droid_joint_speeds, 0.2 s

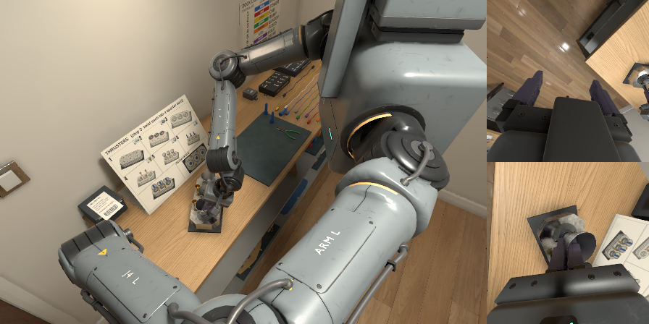R joints 69 7 -119 93 -56 -48 -99, 413 -13 91, 45 -1 -90, 89 3 45, 9. L joints 106 54 -127 98 -65 6 132, 481 374 269, 0 0 -100, 0 -100 0, 94. Torso joints 767. Base. Camera 249 529 951, 5 -67 -74, -100 -7 0

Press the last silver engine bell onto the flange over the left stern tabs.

[-0.03, -0.01, -0.05, -0.06, 0.09, 0.00, -0.06, 1.00, 0.00, 0.00, 0.00, 0.00, 0.00, 0.00, 0.00, 0.00, 0.000, 0.000, 0.000, 0.00]
